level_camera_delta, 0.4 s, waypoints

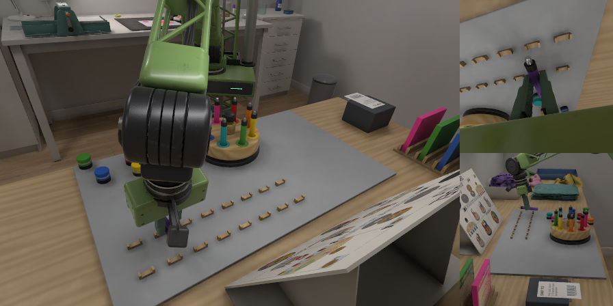R -89 397 324, -12 97 20, -83 1 -55, 14. Base. Camera 442, 3 57 82, 100 -6 0

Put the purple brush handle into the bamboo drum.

R492453603459492464486 B500500500
